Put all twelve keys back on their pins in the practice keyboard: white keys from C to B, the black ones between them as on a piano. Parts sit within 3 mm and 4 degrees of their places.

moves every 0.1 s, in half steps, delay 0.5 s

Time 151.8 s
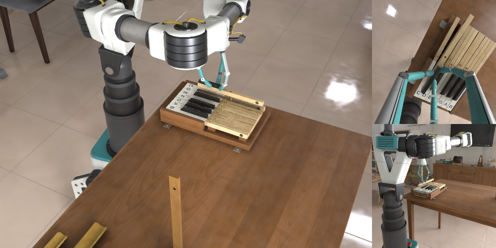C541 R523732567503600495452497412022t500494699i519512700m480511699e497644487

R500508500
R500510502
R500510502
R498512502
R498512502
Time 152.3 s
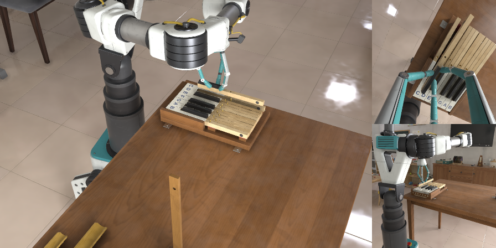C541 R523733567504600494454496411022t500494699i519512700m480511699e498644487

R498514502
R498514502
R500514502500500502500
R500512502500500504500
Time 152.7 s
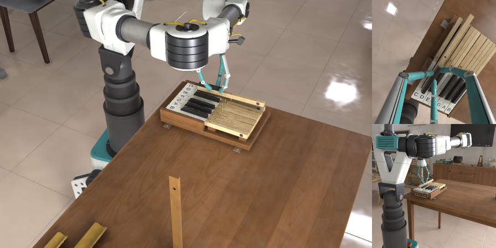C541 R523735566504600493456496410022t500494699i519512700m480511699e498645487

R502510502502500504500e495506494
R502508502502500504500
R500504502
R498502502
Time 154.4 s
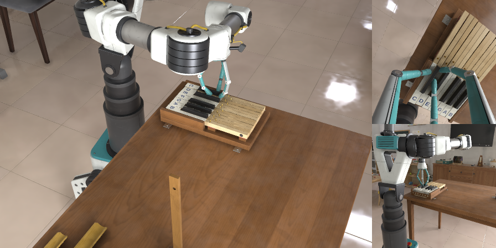C541 R523740566501600495456496410028t500482697i520511699m482511700e499648487

hold
Rm501500502
Ri499496498
hold
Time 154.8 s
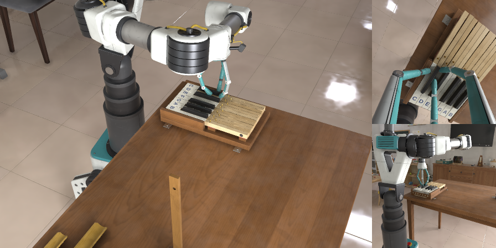C541 R523740566501600495456496410029t500482699i519511699m481511698e499648487

R498496500i500496497
R498492498
R496480498
R498468500i501498501
R498456502i501501502
R498450502i500503503
R498462502i499503501
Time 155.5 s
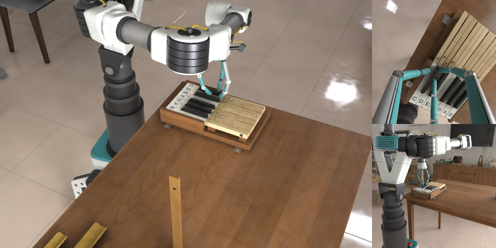C541 R523740566501600495456496410028t500483699i519510698m481511700e498648487

R498478502i499501500
hold
hold
hold
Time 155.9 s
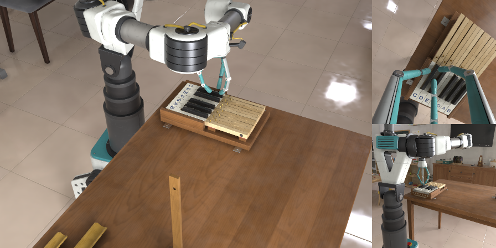C541 R523735566501600495456496410028t500483699i520509699m481511700e497645486

R506476503501498488500t500492501i503502500m497501500
R513454505502500478500t500487501i508505500m492504500
R520432504503500466500t500483500i512507500m488507500
R522424504504500459500t500483500i514508500m486508500e460454478
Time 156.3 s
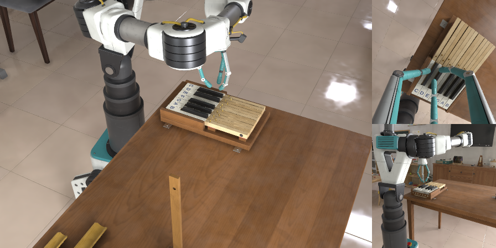C541 R522731566501600495456496410028t500483699i519511700m481511700e497644486

R527420505504500457500t500484500i514508500m486509500e457450476
R527418505506500457500t500484500i515508500m486509500e456454480
R527420505504500457500t500484499i515508499m485509499
R527420505504500457500t500484499i515509499m485508499
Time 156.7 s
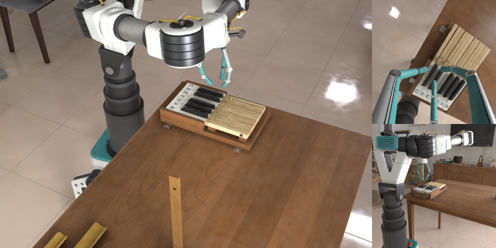C541 R525725566512599496456501410050t500469700i527516700m473515700e494640485

R527422505504500457500t500484500i515509500m485508500
R525426508504500459500t500484500i515509500m485508500
R521436506504500463500t500484500i514508500m486508500
R517448504503500472500t500484500i514508500m486508500
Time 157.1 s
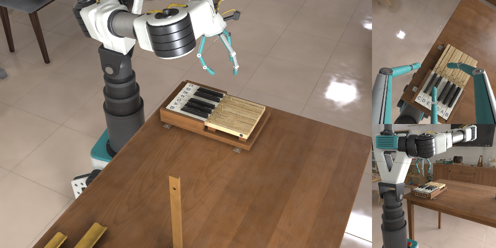C541 R532711567536593499458515410094t500446700i546526700m454527700e487631482

R510466503502500482500t500484500i514508500m486508500
Rt500486500i513507500m487508500
hold
R500498504
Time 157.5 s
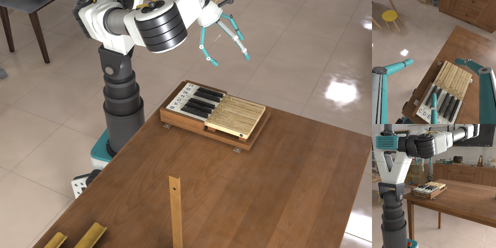C541 R538698567558582501464527411139t500424699i566538700m434538700e482626480

Rt500499500
hold
hold
hold
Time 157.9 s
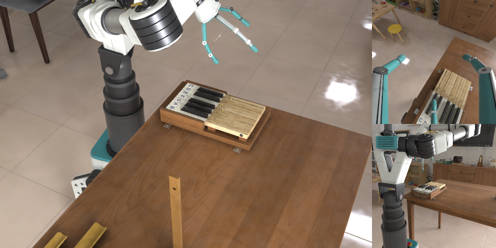C541 R539694567564577502466531411175t500404699i583548700m417548700e481625479

hold
hold
hold
hold
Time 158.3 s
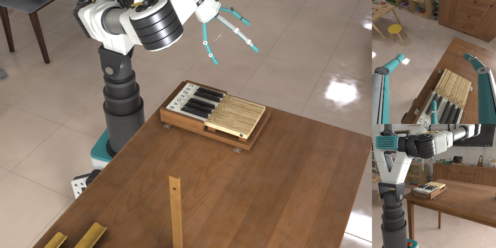C541 R540693568564577502466531411175t500403699i584548700m416549700e481625479

hold
hold
R498498502
hold
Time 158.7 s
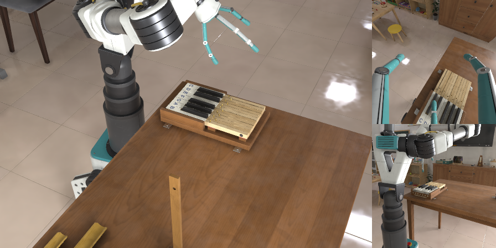C541 R540694568564577502466531411175t500403699i584548700m416549700e481625480

hold
hold
hold
hold
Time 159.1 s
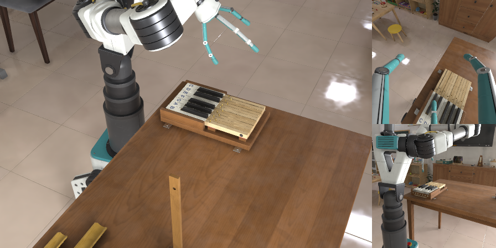C541 R540694568564577502466531411175t500403699i584548700m416549700e481625480

done
